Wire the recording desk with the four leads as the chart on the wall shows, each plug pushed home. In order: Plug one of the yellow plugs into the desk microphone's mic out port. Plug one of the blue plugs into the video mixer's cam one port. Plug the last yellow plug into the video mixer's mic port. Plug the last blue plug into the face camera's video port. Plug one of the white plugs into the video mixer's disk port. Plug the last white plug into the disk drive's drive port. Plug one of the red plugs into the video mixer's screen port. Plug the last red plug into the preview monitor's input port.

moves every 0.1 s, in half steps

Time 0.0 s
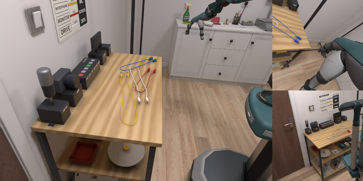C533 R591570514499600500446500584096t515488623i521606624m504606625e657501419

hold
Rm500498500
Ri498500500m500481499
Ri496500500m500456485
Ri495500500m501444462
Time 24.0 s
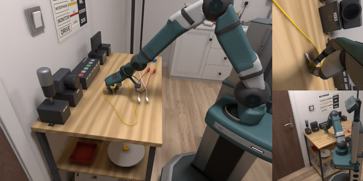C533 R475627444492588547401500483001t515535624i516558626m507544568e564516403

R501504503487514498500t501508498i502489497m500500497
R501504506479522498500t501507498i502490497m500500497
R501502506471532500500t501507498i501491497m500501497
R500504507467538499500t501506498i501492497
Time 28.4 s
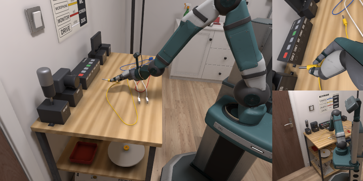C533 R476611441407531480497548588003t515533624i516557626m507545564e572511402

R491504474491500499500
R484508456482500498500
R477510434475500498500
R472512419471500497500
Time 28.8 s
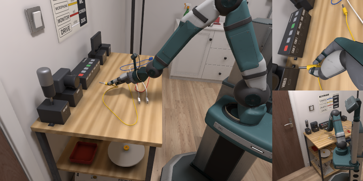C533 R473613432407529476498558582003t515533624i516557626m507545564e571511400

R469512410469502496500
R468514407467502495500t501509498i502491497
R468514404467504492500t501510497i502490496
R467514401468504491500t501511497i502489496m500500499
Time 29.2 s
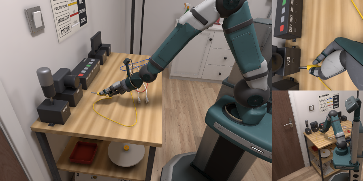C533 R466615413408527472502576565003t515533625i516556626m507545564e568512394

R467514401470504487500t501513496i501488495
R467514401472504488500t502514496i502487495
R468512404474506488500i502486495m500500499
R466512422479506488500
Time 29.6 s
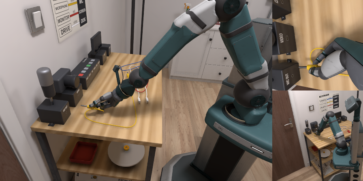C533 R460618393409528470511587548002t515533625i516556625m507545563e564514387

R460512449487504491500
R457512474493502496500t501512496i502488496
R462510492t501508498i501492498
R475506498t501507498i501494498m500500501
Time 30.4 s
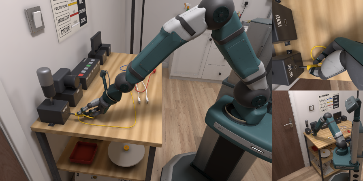C533 R450621386409530470516589542003t516533625i516557626m507545564e557519385

R498498503
R493494507500502500500
R490492508
R491496503
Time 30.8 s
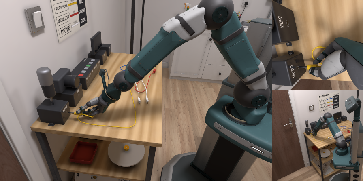C533 R449620387409530471516589542003t516533624i516557626m507545565e557519385

R491502499
R491506499
R493506500
R493502500
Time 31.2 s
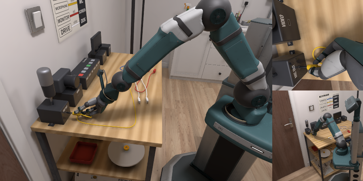C533 R447621387409530471516589542003t516533624i516557626m507545565e555520385

R490498501
R486498503
R489500502
R494500501
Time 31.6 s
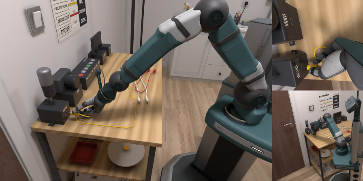C533 R445621388409530471516589542003t515533624i516557626m507545565e554521385

hold
hold
R493500503t501509497i502491497
R489500502t501510497i502489497m500500499
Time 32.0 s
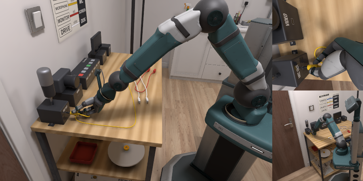C533 R444621388409530471516589542002t515533624i516557626m507545565e554521386

R484500502t501511497i502488496
R484500502t502512496i502486495
Rt502514496i502485495m500500499
hold
Rt503514496
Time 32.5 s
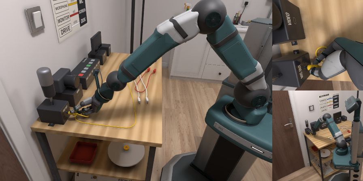C533 R442621388409530471516589542002t514534624i516556626m507545563e553522386

hold
Rt502511497i502489496
R497500501t501504499i501496499
R500500500t500499500i500501500
R508500498t500497500i500503500
R518502495t500495500i499505500
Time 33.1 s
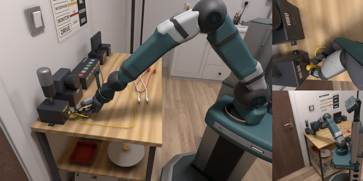C533 R444621388409530471516589542006t514531624i516558626m507545563e553522386

R523502494t500493500i499510499m500499505
R521502494t501495500i499508499m500499504
R511502498t501500500i500504499m499499509
R504502498500500500500m499500507
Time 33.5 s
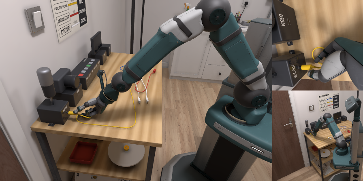C533 R447621387409530471516589542013t515527624i515566625m506543569e555520385

Ri500499500m499501507
R500500500m500501506
Rm500501506
hold
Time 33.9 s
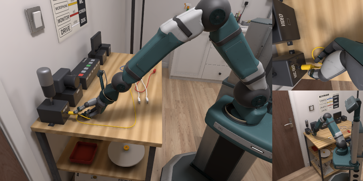C533 R447621387409530471516589542012t515528624i515566625m506544577e555520385

hold
Rt500502500i500499500m500501500
Rt500505500i500496500m500500497
hold
Rt500505500i500496500
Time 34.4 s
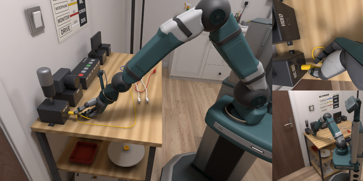C533 R447621387409530471516589542006t515532624i516562625m506544575e555520385

Rt500504500i500496500m500500499
Rt500504500i500496500
Rt500502500i500498500
Rt500508498i501493498m500500498
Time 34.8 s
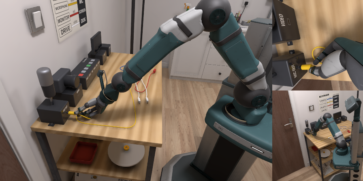C533 R447621387409530471516589542001t515535625i516559625m506544574e555520385

R500502500t501515495i502487495m500500497
Rt501516494i502486495m500500497
Rt501512496i501492497m500500497
R497502501m500500497
R492500502m500500497
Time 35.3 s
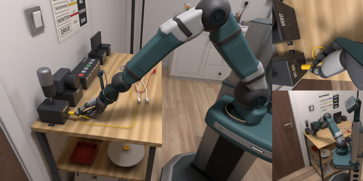C533 R447621387409530471516590542000t515537624i517554624m506544570e555520385

R487500501t501511497i501494498m500500497
R482500502t501510497m500500497
R477502502t502509497i501495498m500500497
R474502502t503508498m500500497
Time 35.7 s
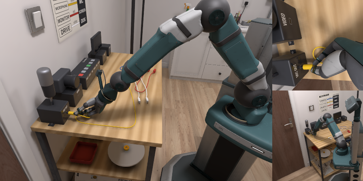C533 R446621387409530471516589542000t512538624i516554624m506544567e554521385

R472502503t504507498i501495499m500500497
R469504503t504505499i500497499m500501498
R469504503m500500501
hold
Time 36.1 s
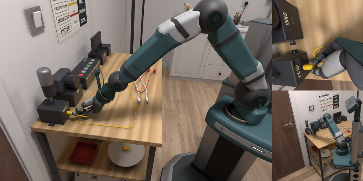C533 R444621387409530471516589542000t511538623i516554624m506545564e553522385

Rm500499503
Ri500498500
Rm500500502
R490502501t505503499i500499500m500500502
R497500501t504497500i499505501m500499503
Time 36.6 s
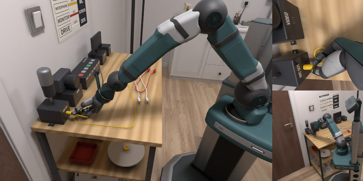C533 R443621387409530471516589542000t511538623i516555624m506544568e553522385

R503502499t504492501i499510501m500498504
R508504498t503491501i499510501m500499504
Rt502491501i499508501
Rt501496500i500503500m500501502
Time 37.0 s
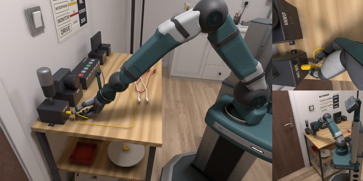C533 R444621387409530471516589542009t515529624i515564625m506542572e554521385

Ri500501500m500501502
Rm500501503
Rt500503500i500499500m499501502
Rt500505500i500496500m500501501
Rt500504500
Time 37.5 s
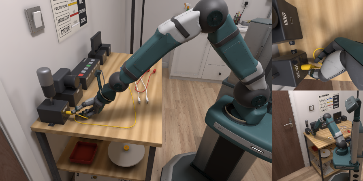C533 R444621387409530471516589542009t515530624i516564625m506543575e554521385

Rt500504500i500496500
Rt499503500i500496500
R497500501t499503500i500496500
R493500500t500499500i500499500
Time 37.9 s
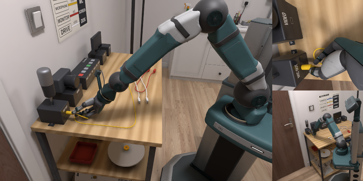C533 R444621387409530471516589542002t515534624i516559625m507544575e554522385

R490500501t501505498i501494498m500500499
R490500501t502512496i502488496m500500497
R487500501t501508498i501493498
R484502502t502504499i501497499m500500497
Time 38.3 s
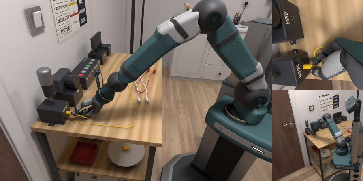C533 R443621387409530471516589542000t513536623i516555624m507544572e553522385

R484500502i500498499m500500497
hold
hold
R494500501
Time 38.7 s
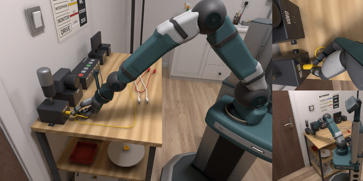C533 R443621387409530471516589542000t513536623i516556624m507544570e553523385

R499500502
hold
R497500501
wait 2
Rt502503500i500498500
Rt502498501i500503501m500500502
Rt502493501i499509501
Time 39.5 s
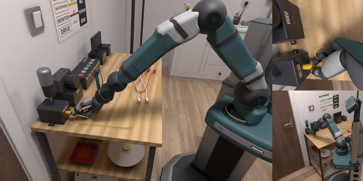C533 R443621387409530471516589542000t513536623i516556625m507544570e553522385

Rt502491501i499510501
Rt502491501i499509501m499500502
Rm499500502
Rt500499500i500502500
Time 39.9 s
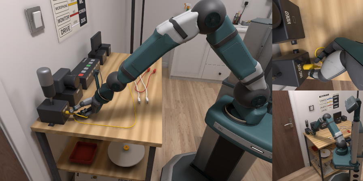C533 R442621387409530471516589542013t515527624i515566626m506544573e553522385

Rm500500502
R504496505
R511490512501502496500
R522484517503500492500
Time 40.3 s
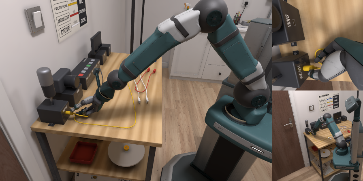C533 R444620389410532471518589542013t515527624i516567625m506544575e554521386

R529478517506496492500
R542470513511486491500
R554462502518476488500
R561454495522470488500t500496500i500504500
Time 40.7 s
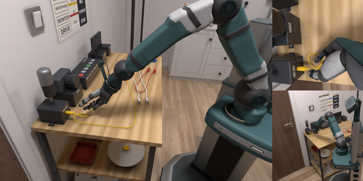C533 R454613390416541464518583553013t515527624i516567625m506544575e562515387

R562454491521466490500
R553460490520470492500
R539472492514478493500
R522484496508486496500
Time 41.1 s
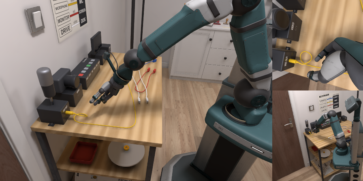C533 R465606389427551455511575566019t515523624i516570625m506544575e573509386

R509492497
hold
R498500499
hold
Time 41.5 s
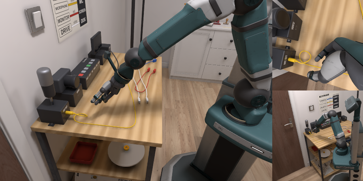C533 R465606388427551454511574566019t515523624i516570625m506544575e575508386

hold
hold
B500500506
B500500518
B500500532
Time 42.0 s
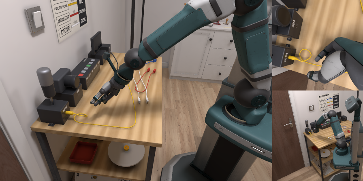C533 R465606385428551453509574566019t515523624i516570625m506544575e575508385

R501500498 B500500544
R501500498 B500500554
R499500497 B500500563
B500500570
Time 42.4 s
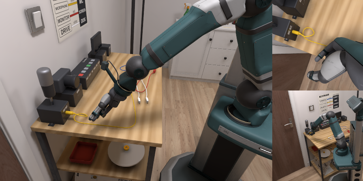C533 R468606361436551442499574567019t515523624i516570625m506544575e577508378

R501500498 B500500575
B500500578
B500500579
B500500577
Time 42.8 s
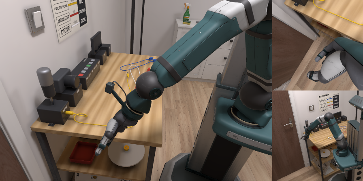C533 R480606327451551429484574565019t515523624i516570625m506544575e582508368

B500500572
B500500566
B500500557
R500500500 B500500546
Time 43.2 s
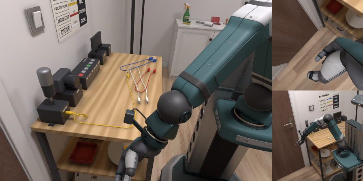C533 R496606301466551421471574561019t515523624i516570625m506544575e587508361

B500500536
R499500502 B500500523
B500500510
R499500502 B497500502
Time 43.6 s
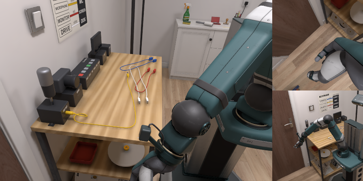C533 R503606292472551419467574558019t515523624i516570625m506544575e590508359

B491500499
B484500499
B477500499
B470500500
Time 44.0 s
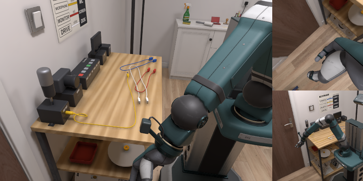C533 R504606298472551419467574558019t515523624i516570625m506544575e591508365

B463500500
B457500500
B452500499
B446500499
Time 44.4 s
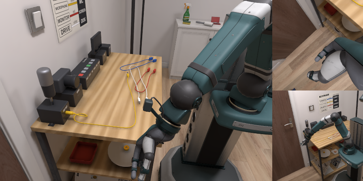C533 R506606316472551419467574558019t515523624i516570625m506544575e593508382

B441500500
B437500500
B434500500
B431500500
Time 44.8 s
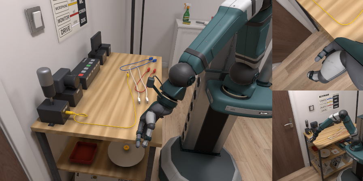C533 R509606342472551419467574558019t515523624i516570625m506544575e596508409

B428500500
B426500499
B426500499
B427500500
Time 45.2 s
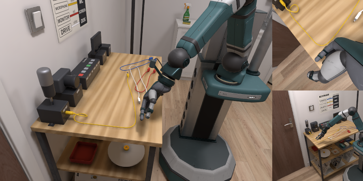C533 R513606373472551419467574558019t515523624i516570625m506544575e600508440

B427500500
B428500500
B429500499
B431500500
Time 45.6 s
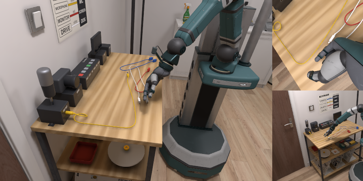C533 R517606403471551419467574558019t515523624i516570625m506544575e604508470

B435500500
B439500500
B443500499
B449500500
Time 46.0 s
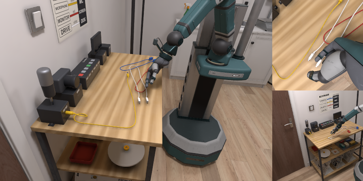C533 R521606430471551419467574558019t515523624i516570625m506544575e608508496

R498500499 B455500500
B460500500
B466500500
B473500500
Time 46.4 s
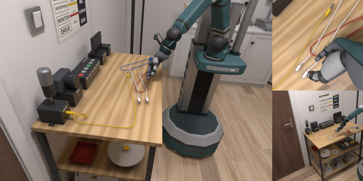C533 R523606447471551419467574558019t515523624i516570625m506544575e610508514

B480500500
B487500500
B494500500
hold
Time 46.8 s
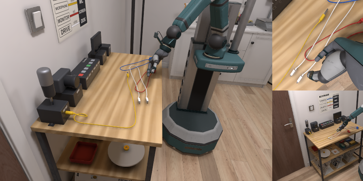C533 R524605453471551419467574558019t515523624i516570625m506544575e611508520

hold
hold
R504500519503496502500t500502500i499498500
R507502541507492504500t501505499i500496499m500500499
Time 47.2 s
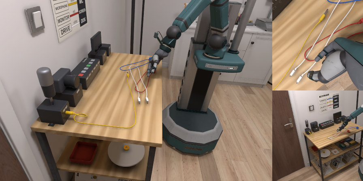C533 R524606454472552419466573559019t515523624i515570625m506544575e611508520

R512504565512488508500t500501500i499499500
R514506584515486510500
R516506602519484511500i500501500
R518506613521482512500m500500501
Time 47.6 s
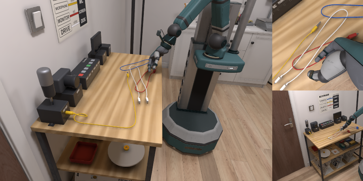C533 R527607471476558422455564562017t515525624i515569625m506544574e617504527

R519506619524482511500
R519508619525484509500
R518508618523486508500
R518508618524486507500
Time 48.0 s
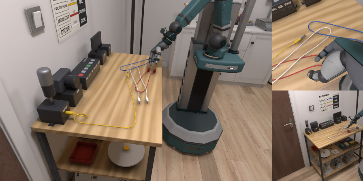C533 R532609496480569430443550565017t515525624i515569625m506544575e624502535

R518508620526486505500
R518508620526488505500
R518508620526490505500
R519506623527490503500
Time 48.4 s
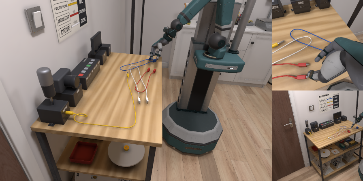C533 R536611520483580442435535568017t515525624i515569625m506544575e631501539

R520508622526490501500
R519508619526492498500
R519508609524494497500
R516506595521494497500
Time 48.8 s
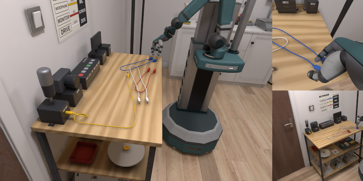C533 R541613543487589456431523568017t515525624i515569625m506544575e634500541

R512504573516496498500
R506502552511498498500
R504500529
R501500513503500499500
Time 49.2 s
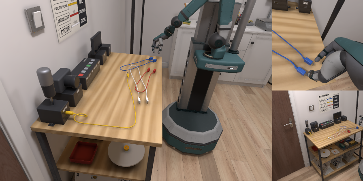C533 R542614554489592463430519568017t515525624i515569625m506544575e634500542

R501500506
hold
hold
hold
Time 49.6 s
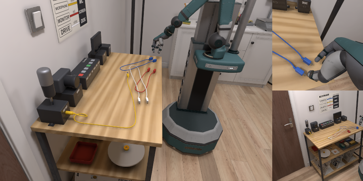C533 R543614555489592464430518569017t515525624i515569625m506544575e634500542

R490512501501500506500t500502500i500499500
R477524502504498512500t500506499i500495499m500500498
R469534503503498517500t500501500i500499500m500500499
R467538502503498517500t500505499i500496499m500500499
